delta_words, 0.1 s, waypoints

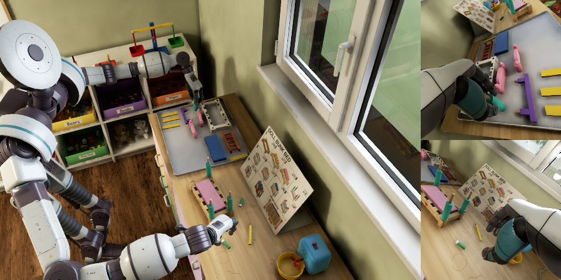R -12 1356 807, 12 98 13, 66 -18 73, 40, tips 22 27 153, 34 88 154, 9 88 154. L -159 1477 1799, -1 100 0, -67 -1 74, 18, tips 22 -36 154, 34 -74 155, 9 -75 155. Base. Camera 1564, -3 71 70, 100 5 0

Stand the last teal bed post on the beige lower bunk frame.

R right 0 close 1t500500500i500500500m500500500 L right 0 close 16t501490498i499503499m500504498 B500499500
